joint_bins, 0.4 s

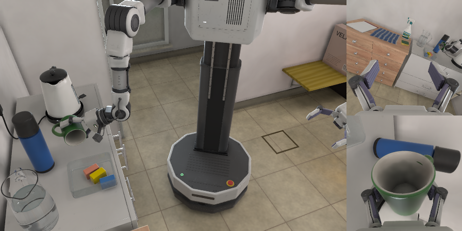R joints 96 9 84 -117 -65 -109, 620 -502 155, 36 -87 -35, 25 -27 93, 75. L joints 119 46 98 80 -63 33, 600 346 308, 63 -76 -15, -70 -65 30, 96. Torso joints 831. Camera 1286 64 883, -74 -18 -64, -23 97 -1

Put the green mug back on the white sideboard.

130 150 141 94 125 223 174 128 128 128 128 128 128 255 128
